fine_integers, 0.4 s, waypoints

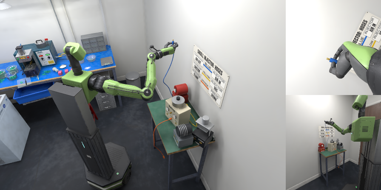R 552 -566 1489, 97 -10 22, -11 -99 5, 1, tips 18 35 105, 18 58 107, 7 45 62, -10 44 56. Base. Camera -772 -934 2131, 68 35 -65, 40 -91 -7
55156,-56617,148929,18954,-441,23555,124,1772,3526,10466,1842,5795,10727,665,4506,6226,-1039,4364,5587,0,0,0

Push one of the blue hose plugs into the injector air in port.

55166,-56584,148932,18905,-430,23553,0,2014,5529,9364,2340,3697,9133,615,4568,6268,-1037,4369,5626,-1,0,-4
